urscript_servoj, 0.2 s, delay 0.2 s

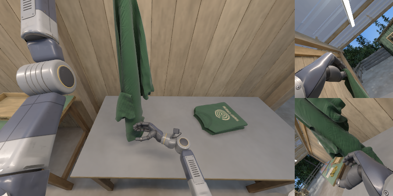R joints -38 1 30 88 91 -59 -2, 424 57 293, -24 97 1, 97 24 0, 56, tips 15 11 124, 21 83 125, 4 82 125, -12 83 121, -28 85 109. L joints 10 111 7 19 97 -94 -49, 563 75 866, -1 -89 -46, 0 46 -89, 0, tips 14 -42 125, 21 -52 126, 3 -49 127, -12 -47 122, -28 -48 109. Torso joints 746. Base. Head 0 42. Camera 118 1 814, 74 0 -67, 0 -100 0
servoj([-0.6571, 0.0092, 0.5242, 1.5329, 1.5920, -1.0351, -0.0310]) # right
rq_move(106) # right
set_thumb([0.015, 0.011, 0.124]) # right
set_index([0.021, 0.083, 0.125]) # right
set_middle([0.004, 0.082, 0.125]) # right
set_ring([-0.012, 0.083, 0.121]) # right
set_little([-0.028, 0.085, 0.109]) # right
servoj([0.1743, 1.9343, 0.1301, 0.3337, 1.6950, -1.6419, -0.8477]) # left
rq_move(255) # left
set_thumb([0.014, -0.042, 0.125]) # left
set_index([0.021, -0.052, 0.126]) # left
set_middle([0.003, -0.049, 0.127]) # left
set_ring([-0.012, -0.047, 0.122]) # left
set_little([-0.028, -0.048, 0.109]) # left
set_torso([0.746])
set_base([0.000, 0.000, 0.0000])
set_head([0.0015, 0.7340])

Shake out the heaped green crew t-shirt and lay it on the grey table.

servoj([-0.6134, -0.0437, 0.5527, 1.5202, 1.6818, -1.1036, 0.1247]) # right
set_thumb([0.015, 0.012, 0.124]) # right
set_index([0.021, 0.082, 0.125]) # right
set_little([-0.028, 0.084, 0.109]) # right
servoj([0.1775, 1.9107, 0.1234, 0.4136, 1.6700, -1.5645, -0.8135]) # left
set_thumb([0.020, -0.080, 0.104]) # left
set_index([0.019, -0.030, 0.115]) # left
set_middle([0.005, -0.036, 0.120]) # left
set_base([0.000, 0.000, 0.0001])
